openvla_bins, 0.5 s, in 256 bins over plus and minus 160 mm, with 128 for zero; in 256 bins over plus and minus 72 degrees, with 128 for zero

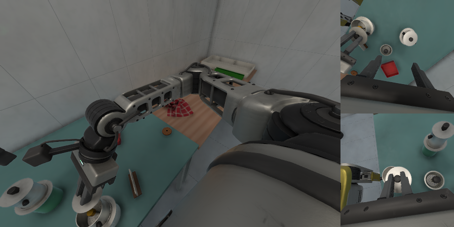R -208 194 274, -40 89 23, -76 -46 47, 17. L -353 75 216, -7 68 73, -98 -20 10, 76. Base. Camera 510, 0 -72 -70

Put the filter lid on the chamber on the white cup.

131 152 125 128 128 128 22 128 128 128 128 128 128 176 128 128 128
